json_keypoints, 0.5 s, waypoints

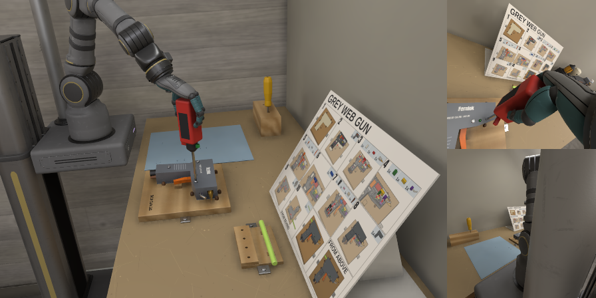R 386 -348 217, 6 6 -100, 76 -64 1, 36, tips 12 16 104, 17 65 105, 3 65 105. Base. Camera 399 -1211 535, 7 90 -42, 99 -10 -6
{"arm": {"points": [378.2, -355.0, 336.8, 364.2, -329.6, 217.0, 406.9, -365.6, 217.4], "thumb": [11.7, 16.5, 104.3], "index": [16.6, 64.8, 104.8], "middle": [2.6, 65.1, 104.9]}, "base": [0.0, 0.0, 0.000]}

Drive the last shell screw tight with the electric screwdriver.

{"arm": {"points": [378.2, -352.6, 330.4, 370.4, -333.4, 210.5, 400.9, -359.1, 211.0], "thumb": [14.5, 50.9, 91.6], "index": [16.1, 48.4, 101.4], "middle": [2.6, 50.3, 100.7]}, "base": [0.1, 0.1, 0.000]}
